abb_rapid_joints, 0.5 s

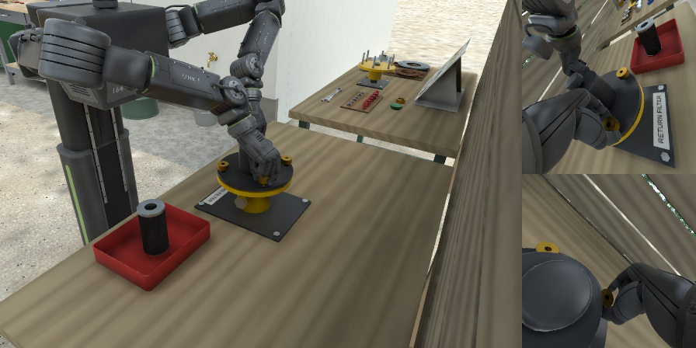R joints 105 25 -118 101 60 -60 89, 565 -54 137, -2 0 -100, 100 2 -2, 11, tips 11 23 104, 12 57 105, 5 37 54, -8 34 49, -18 33 44. L joints 115 38 -130 124 61 -33 55, 448 61 136, -1 2 -100, -67 74 2, 10, tips 12 -24 104, 13 -57 106, 5 -36 54, -8 -34 49, -18 -34 44. Torso joints 757. Base. Camera 907 -681 572, -42 75 -51, 86 51 4
T_ROB_R: MoveAbsJ [104.6,24.7,-117.7,101.3,59.6,-59.7,89.0], vmax, fine, tool0;
T_ROB_R: g_MoveTo 11.0;
T_ROB_R: Set_thumb [11.2,23.0,103.8];
T_ROB_R: Set_index [12.4,56.5,104.7];
T_ROB_R: Set_middle [5.4,36.6,54.3];
T_ROB_R: Set_ring [-8.1,33.6,49.0];
T_ROB_R: Set_little [-17.8,33.5,44.2];
T_ROB_L: MoveAbsJ [115.3,37.7,-129.7,124.2,60.6,-32.8,54.8], vmax, fine, tool0;
T_ROB_L: g_MoveTo 10.4;
T_ROB_L: Set_thumb [12.2,-23.9,104.2];
T_ROB_L: Set_index [12.5,-57.3,105.7];
T_ROB_L: Set_middle [5.3,-36.4,53.8];
T_ROB_L: Set_ring [-8.3,-33.9,48.9];
T_ROB_L: Set_little [-18.1,-34.1,44.3];
Set_torso [757.4];
Set_base [0.0,0.0,0.0];

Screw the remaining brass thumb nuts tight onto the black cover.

T_ROB_R: MoveAbsJ [108.4,16.9,-122.3,98.4,64.7,-68.0,107.7], vmax, fine, tool0;
T_ROB_R: g_MoveTo 0.0;
T_ROB_R: Set_thumb [11.2,23.4,103.9];
T_ROB_R: Set_index [12.3,56.2,104.9];
T_ROB_R: Set_middle [5.4,36.6,54.4];
T_ROB_R: Set_ring [-8.1,33.6,49.2];
T_ROB_R: Set_little [-18.0,33.3,43.9];
T_ROB_L: MoveAbsJ [116.6,37.9,-132.1,118.8,88.6,-22.3,12.8], vmax, fine, tool0;
T_ROB_L: g_MoveTo 0.0;
T_ROB_L: Set_thumb [11.7,-24.2,103.9];
T_ROB_L: Set_index [12.9,-55.9,104.9];
T_ROB_L: Set_middle [5.3,-36.8,53.2];
T_ROB_L: Set_ring [-8.3,-34.5,48.7];
T_ROB_L: Set_little [-18.2,-33.7,43.3];
Set_torso [756.5];
